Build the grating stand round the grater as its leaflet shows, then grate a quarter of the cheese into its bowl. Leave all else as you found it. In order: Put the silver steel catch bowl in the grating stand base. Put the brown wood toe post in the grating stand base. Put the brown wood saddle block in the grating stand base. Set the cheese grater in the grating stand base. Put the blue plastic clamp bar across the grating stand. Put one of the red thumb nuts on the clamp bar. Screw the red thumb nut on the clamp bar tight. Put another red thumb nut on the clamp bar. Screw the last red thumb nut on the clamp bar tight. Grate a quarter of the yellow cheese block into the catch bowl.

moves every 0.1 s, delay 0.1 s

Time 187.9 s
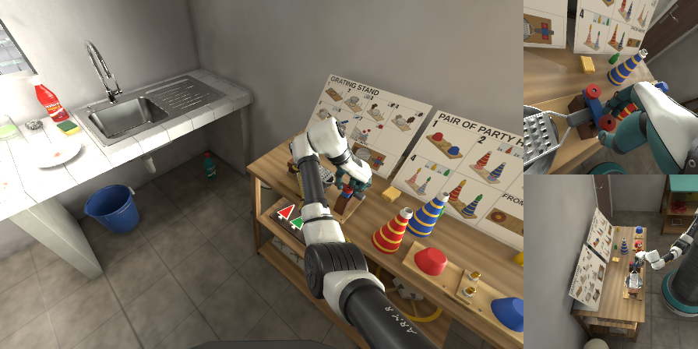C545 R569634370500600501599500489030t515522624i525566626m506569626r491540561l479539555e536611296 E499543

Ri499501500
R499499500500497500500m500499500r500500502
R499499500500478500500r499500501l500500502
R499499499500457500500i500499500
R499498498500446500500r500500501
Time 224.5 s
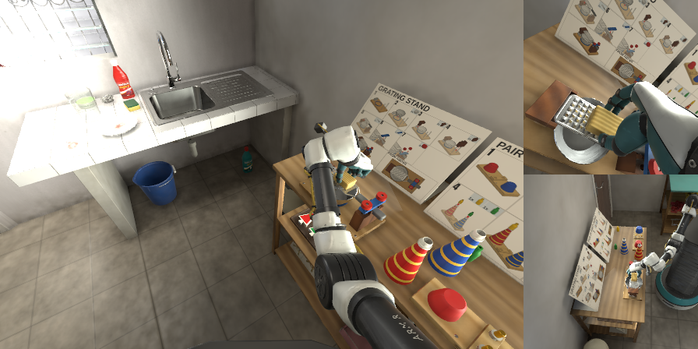C545 R571636386497600507587499549037t513520624i524572625m506572625r490543556l478542551e540614295 E499543

R491502510
R508502482t507539486
R520502462
R521502461
R506503487
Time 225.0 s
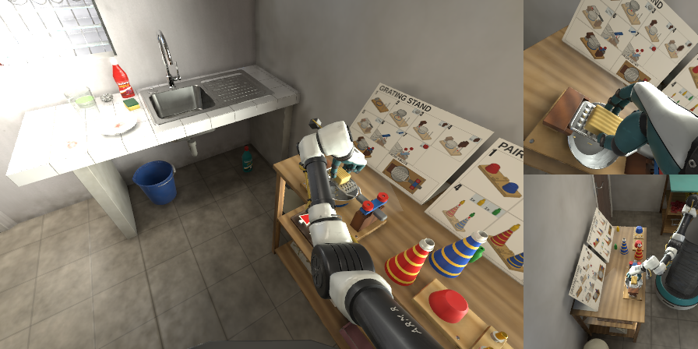C545 R570636387497600507587499549037t516519624i524572625m506572625r490543556l478542551e541613295 E499543

R489503516
R477502535
R476502535
R492501510
R509500481
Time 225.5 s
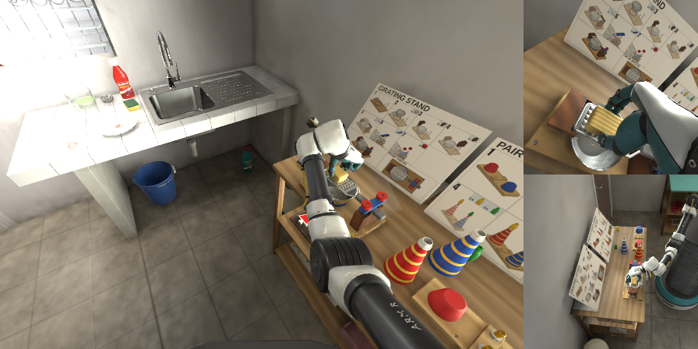C545 R566637393497600506587499549037t514519624i524572625m506572625r490543556l478542551e538608300 E499543

R520501462
R520501462
R506501487
R489502517
R477503536
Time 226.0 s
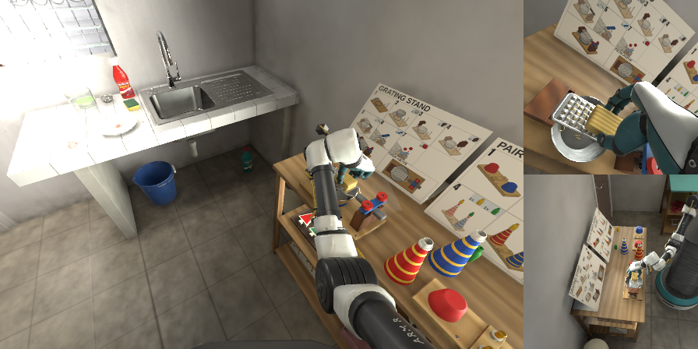C545 R572636383497600507587499549037t515519624i524572625m506572625r490543556l478542551e541617293 E499543

R476503535
R492502510
R509500481
R520500462
R520501462
